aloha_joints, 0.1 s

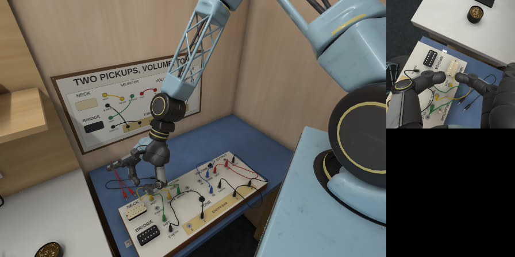R joints 42 58 38 127 -7 8 -11, 554 71 172, 7 51 -86, 100 -1 7, 18, tips 0 -22 157, 30 124 158, 0 19 160, -30 124 157. Torso joints 777. Base. Camera 182 341 724, 44 -68 -59, -84 -55 2
[0.731, 1.011, 0.656, 2.218, -0.123, 0.131, -0.194, 0.12, 0.000, -0.022, 0.157, 0.030, 0.124, 0.158, 0.000, 0.019, 0.160, -0.030, 0.124, 0.157, 0.777, 0.000, 0.000, 0.000]

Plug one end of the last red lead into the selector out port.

[0.668, 0.968, 0.611, 2.253, -0.038, 0.009, -0.096, 0.12, 0.000, -0.023, 0.158, 0.030, 0.126, 0.156, 0.000, 0.020, 0.160, -0.030, 0.124, 0.157, 0.777, 0.000, 0.000, 0.000]
